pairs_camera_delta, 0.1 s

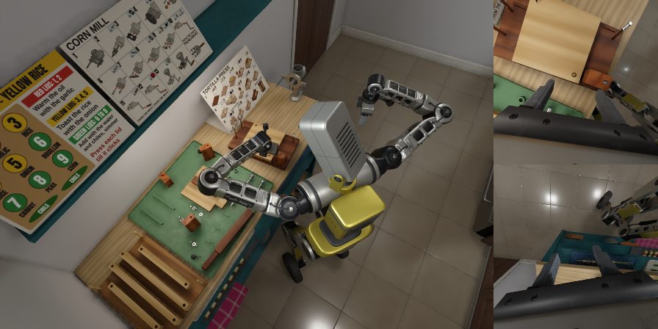R 543 -226 1295, 10 49 87, -24 86 -46, 63. L 102 -64 1332, 19 18 97, 93 27 -23, 78. Base. Camera 1279, -9 -49 -87

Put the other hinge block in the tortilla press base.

R: position x=+0 y=+0 z=+0 | L: position x=-52 y=+10 z=+4 rotation rx=-0.4 ry=-4.4 rz=-5.3 | base forward=+0 left=+0 turn_left=+0.0
